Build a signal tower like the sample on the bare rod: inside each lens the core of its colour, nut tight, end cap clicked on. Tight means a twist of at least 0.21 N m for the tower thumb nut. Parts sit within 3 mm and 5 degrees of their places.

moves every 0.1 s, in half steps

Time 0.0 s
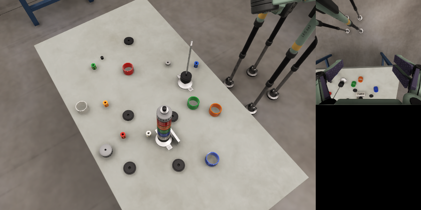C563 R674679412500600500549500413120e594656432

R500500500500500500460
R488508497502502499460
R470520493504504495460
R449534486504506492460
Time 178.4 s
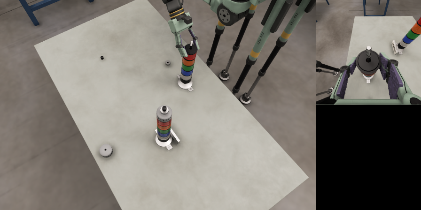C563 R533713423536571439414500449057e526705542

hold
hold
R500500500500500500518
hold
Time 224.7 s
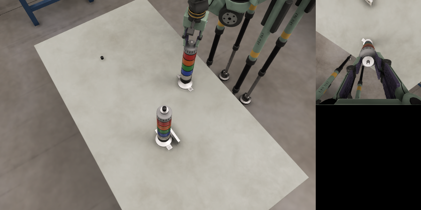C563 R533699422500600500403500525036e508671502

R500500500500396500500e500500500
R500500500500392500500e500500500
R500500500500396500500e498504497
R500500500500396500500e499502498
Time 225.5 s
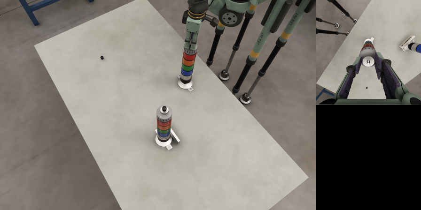C563 R533699422500600500477500403036e508672502

R500500500500396500500e504494505
R500500500500394500500e500500500
R500500500500394500500e500500500
R500500500500396500500e498504497
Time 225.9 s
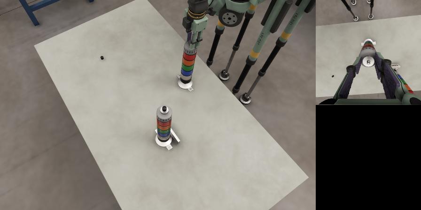C563 R533699422500600500553500415036e508671502

R500500500500392500500e499502498
R500500500500392500500e498504497
R500500500500408500487
R500500500500484500500e502498499
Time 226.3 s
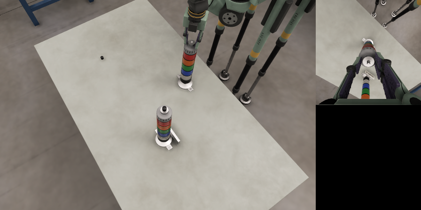C563 R533699422500600500597500475036e506674500

R500500500500564500500
R501498502501602502500e548432539
R501498502500608500500
R500498500500608500500e529464518
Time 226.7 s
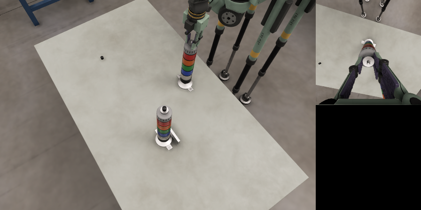C563 R533699422500600500565500424027e514663507

R500498500500606500494e504494502
R500498500500604500500e500500500
R500498500500604500500e503498500
R500498500500608500500e500500500
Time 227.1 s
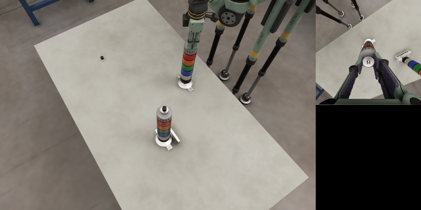C563 R533699422500600500491500400027e515662507

R500498500500606500500e496504498
R500498500501606502500e500498500
R500498500501606502500e500498500
R500498500498608501500e499502498
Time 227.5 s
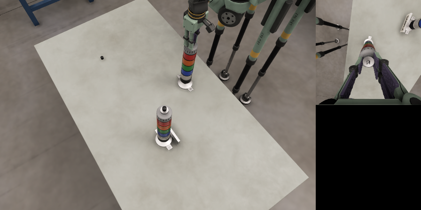C563 R533699422500600500422500437027e515662507

R500498500498606501500e504496502
R500498500500608500500e504496502
R500498500500606500500e499500498
R498498501500606500500e500500500
